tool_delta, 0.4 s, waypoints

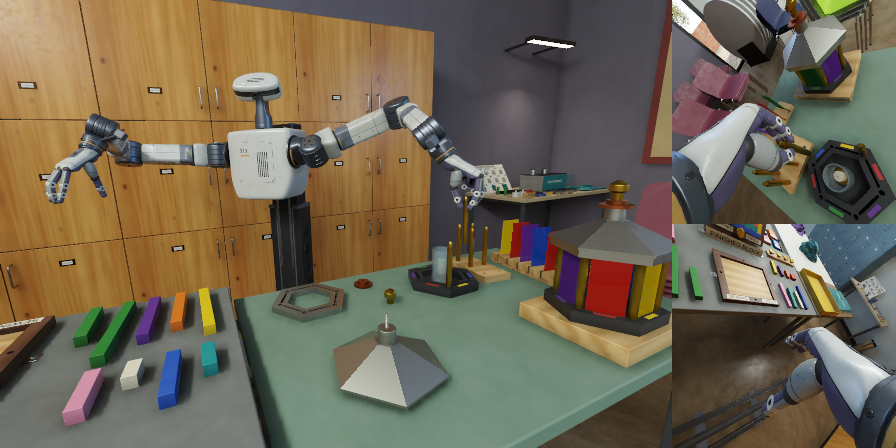R -734 86 906, 0 100 0, -36 0 -93, 96, tips 15 -12 123, 21 106 124, 4 106 125, -13 107 122, -28 104 102. L 350 141 855, 0 100 0, -93 0 36, 6, tips 15 -35 124, 24 -56 125, 6 -55 125, -10 -43 56, -22 -41 51. Base. Camera 368, -1 21 98, 100 4 0

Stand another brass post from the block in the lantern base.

R500500500 L556579493500500500494t501492498i499505498m500503498r500500500l501501501 B500500500
